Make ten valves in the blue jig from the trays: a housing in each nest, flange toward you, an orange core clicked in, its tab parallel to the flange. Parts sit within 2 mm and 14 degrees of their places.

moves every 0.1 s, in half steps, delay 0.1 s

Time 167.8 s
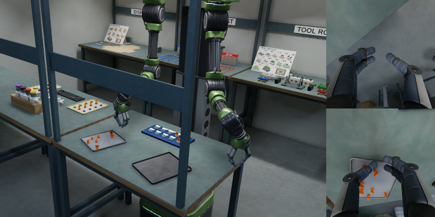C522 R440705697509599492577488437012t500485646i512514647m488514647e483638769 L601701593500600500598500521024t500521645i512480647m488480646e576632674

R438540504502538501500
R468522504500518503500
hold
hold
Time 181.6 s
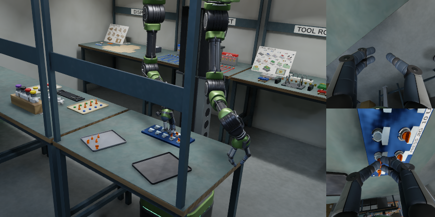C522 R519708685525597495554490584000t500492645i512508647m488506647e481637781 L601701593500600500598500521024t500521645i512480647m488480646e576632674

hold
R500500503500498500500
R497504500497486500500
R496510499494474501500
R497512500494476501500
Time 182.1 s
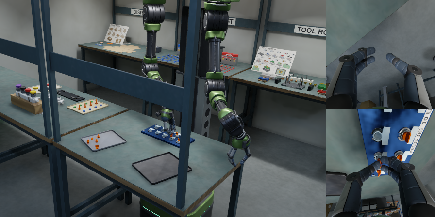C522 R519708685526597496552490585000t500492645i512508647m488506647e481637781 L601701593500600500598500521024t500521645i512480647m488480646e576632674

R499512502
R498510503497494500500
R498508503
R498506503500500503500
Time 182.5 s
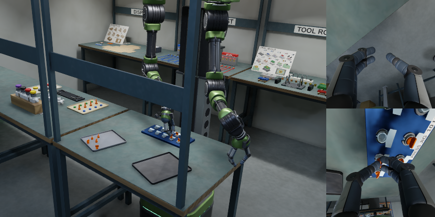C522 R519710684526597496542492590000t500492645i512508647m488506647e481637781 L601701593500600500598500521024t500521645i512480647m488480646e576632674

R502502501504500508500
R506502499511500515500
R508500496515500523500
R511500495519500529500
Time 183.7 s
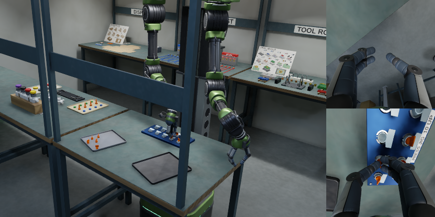C522 R520712684505599509544489589000t500492645i512508647m488506647e486638769 L601701593500600500598500521024t500521645i512480647m488480646e576632674

Rt500503499i500497499m500498499
Rt500499500i500499500m500499500
Rt500498500i500502500m500502500
Rt500497500i500503500m500503500
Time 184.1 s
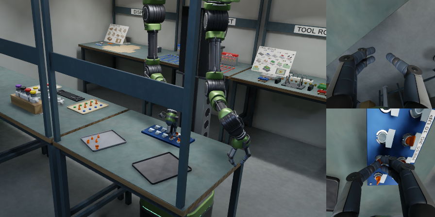C522 R520712684505599509544489589000t500491645i512508647m488507647e486638769 L601701593500600500598500521024t500521645i512480647m488480646e576632674

Rt500496500i500505500m500504500
Rt500495500i500505500m500506500
hold
hold
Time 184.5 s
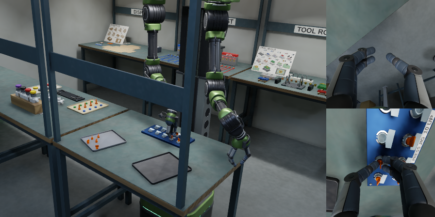C522 R520712684505599509544489589007t500487645i512512647m488510647e486638769 L601701593500600500598500521024t500521645i512480647m488480646e576632674

hold
hold
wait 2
R499488502
R499470502
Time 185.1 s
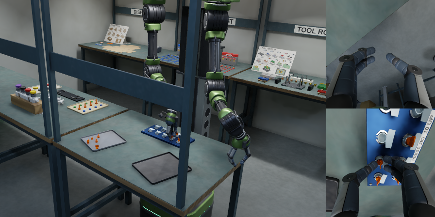C522 R520712684505599509544489589012t500485645i512514647m488514647e486638769 L601701593500600500598500521024t500521645i512480647m488480646e576632674

R486458502500504500500
R466458503500512500500
R428466504500522500500
R386476504500534500500
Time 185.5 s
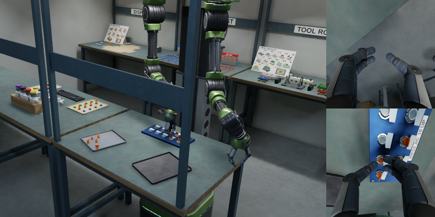C522 R518707683506599509546489588012t500485645i512514647m488514647e485638771 L601701593500600500598500521024t500521645i512480647m488480646e576632674

R352484504500542500500
R334490503500546500500
R329494504499548502500
R329498504499548502500
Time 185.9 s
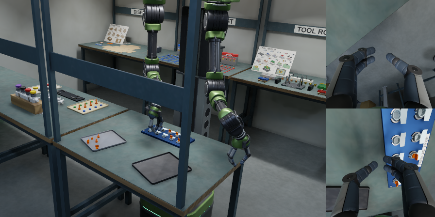C522 R493703684509599508566488574012t500485645i512514647m488514647e483638776 L601701593500600500598500521024t500521645i512480647m488480646e576632674

R330500505500548503500
R332498504500548503500
R329498504500548503500
R327498503500548503500
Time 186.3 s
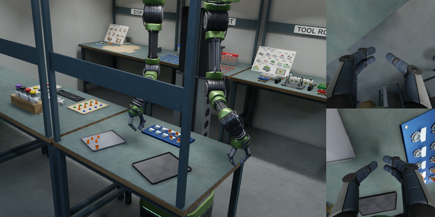C522 R465703684511599505584488553012t500485645i512514647m488514647e485638777 L601701593500600500598500521024t500521645i512480647m488480646e576632674

R327500503500548503500
R327500503500548503500
R327506503500548503500
R327514503500548503500
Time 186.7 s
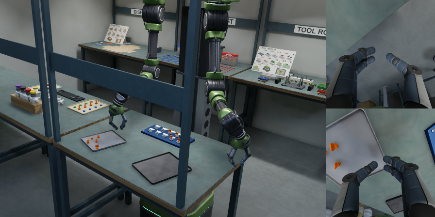C522 R437703684512599503595488528012t500485645i512514647m488514647e483638768 L601701593500600500598500521024t500521645i512480647m488480646e576632674

R344528503500544503500
R374542503500536503500
R416542503500524503500
R456530503500514503500
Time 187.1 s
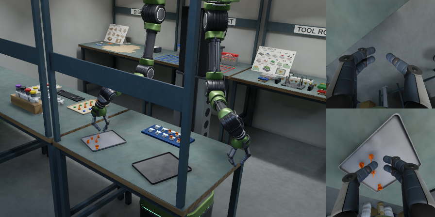C522 R414707685512599500599488506012t500485645i512514647m488514647e474636756 L601701593500600500598500521024t500521645i512480647m488480646e576632674

hold
R496502502
hold
hold
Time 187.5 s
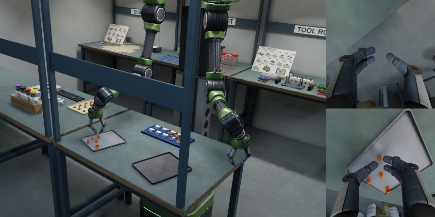C522 R408711685511599500599489500012t500485645i512514647m488514647e471635753 L601701593500600500598500521024t500521645i512480647m488480646e576632675

R499510502500496500500
R499520502500494500500
R500524503
R500522503
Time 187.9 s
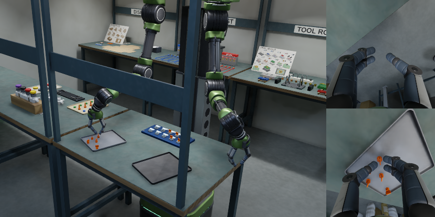C522 R408713685511599500599489502012t500485645i512514647m488514647e470635753 L601701593500600500598500521024t500521645i512480647m488480646e576632674

hold
hold
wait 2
Rt500505500i500494500m500494500
hold
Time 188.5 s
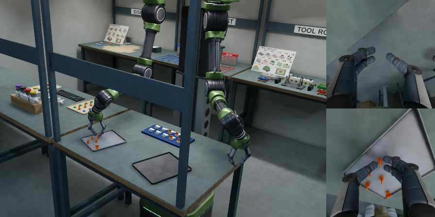C522 R408715685511599500599489503012t500485645i512514647m488514647e470635752 L601701593500600500598500521024t500521645i512480647m488480646e576632674

Rt500505500
Rt500505500i500494500m500494500
Rt500505500i500495500
Rt500501499i500499499m500499499
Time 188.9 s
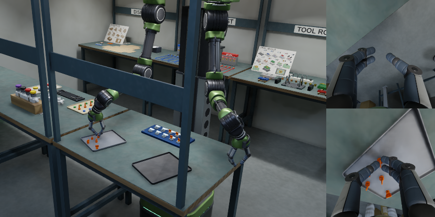C522 R408715685511599500599489503001t500490646i512508647m488508647e470635752 L601701593500600500598500521024t500521645i512480647m488480646e576632674

Rt500503498i500497498m500497498
Rt500505497i500496497m500496497
R502488501
R502464501
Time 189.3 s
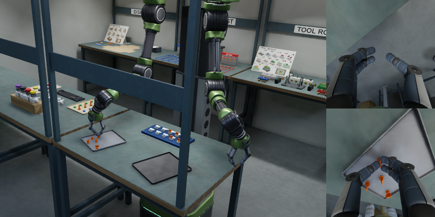C522 R408715685511599500599489503000t500491645i512507647m488507646e470635752 L601701593500600500598500521024t500521645i512480647m488480646e576632674

R514448505498496499500
R535442513496488499500
R573450526494478498500
R615462539491466499500
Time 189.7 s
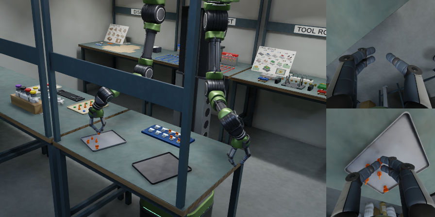C522 R410709685511599500599489505000t500491645i512507646m488507646e472636755 L601701593500600500598500521024t500521645i512480647m488480646e576632674

R648476548490460497500
R663486554490454497500
R669494556488454496500
R668498555489452495500
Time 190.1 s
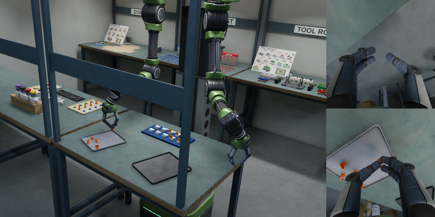C522 R432704692511599497596490526000t500491645i512507646m488507646e485638773 L601701593500600500598500521024t500521645i512480647m488480646e576632675

R668502555489454492500
R669502553489454492500
R670502555489454492500
R669502556490452490500
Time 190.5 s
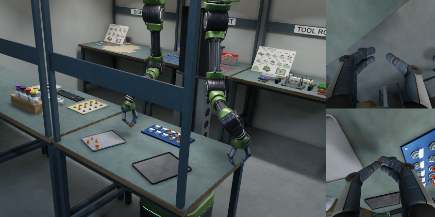C522 R460704700515599494585490551000t500491645i512507646m488507646e491635794 L601701593500600500598500521024t500521645i512480647m488480646e576632674

R668506555491452489500
R669510553491452489500
R652518549493458490500
R624526540494464491500
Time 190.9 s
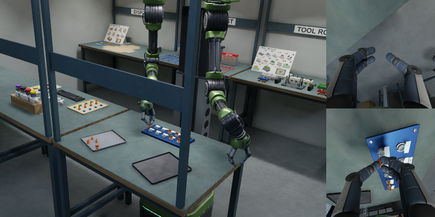C522 R488704709521598494568490573000t500491645i512507646m488507646e481630809 L601701593500600500598500521024t500521645i512480647m488480646e576632674

R583526528496474492500
R545518516
hold
hold
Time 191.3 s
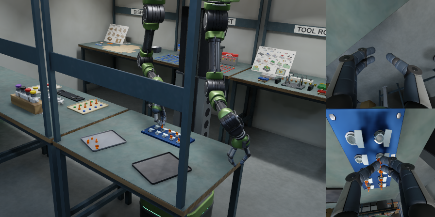C522 R504708713525597495555490583000t500491645i512507646m488507646e470629808 L601701593500600500598500521024t500521645i512480647m488480646e576632674

hold
hold
hold
R500500503
R500502503500498500500
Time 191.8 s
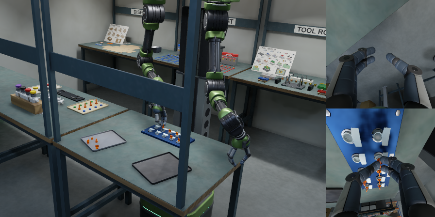C522 R506708714526596496553490584000t500491645i512507646m488507646e470629808 L601701593500600500598500521024t500521645i512480647m488480646e576632674

R499508502497492500500
R499510502497490500500
R499512502
R499510502
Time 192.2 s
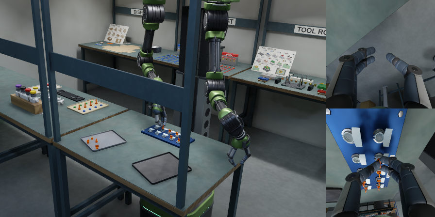C522 R506709714526596496550490586000t500491645i512507646m488507646e470629808 L601701593500600500598500521024t500521645i512480647m488480646e576632674

R498508503
R499506504500500503500
R500504503504500505500
R504502501506500512500
